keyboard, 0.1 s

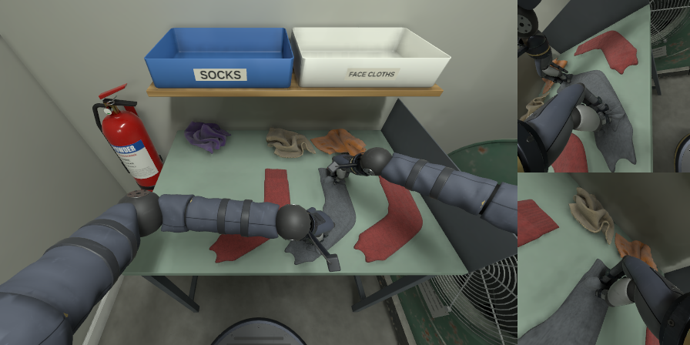R 272 580 479, 0 100 0, -14 0 99, 0, tips 16 37 125, 22 52 126, 4 51 125, -12 47 122, -28 49 109. L 162 581 253, 0 100 0, -82 0 -58, 0, tips 16 -40 125, 23 -53 127, 5 -50 125, -12 -47 122, -27 -49 109. Base. Head 0 49. Camera 1401, 0 75 66, 100 0 0

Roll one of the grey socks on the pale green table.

R> f1 w1 thumb -1 -2 3 index 1 1 2 middle 0 2 1 L> a1 r1 s1 thumb 0 2 2 index 0 -2 1 ring 0 -2 0
